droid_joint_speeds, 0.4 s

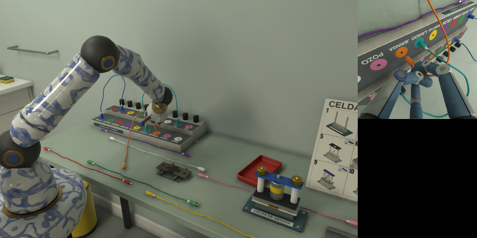R joints 42 43 32 100 45 33 -107, 633 -11 99, 46 56 -69, 44 53 72, 8, tips 0 22 117, 7 -2 141, -7 -2 141. Torso joints 537. Base. Camera -262 -752 626, 75 52 -41, 55 -83 -5

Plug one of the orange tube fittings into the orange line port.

[0.01, 0.10, 0.03, 0.00, 0.02, -0.10, -0.10, 0.93, 0.000, 0.000, 0.000, 0.000, 0.000, 0.000, 0.000, 0.000, 0.000, 0.000, 0.000, 0.000, 0.000]
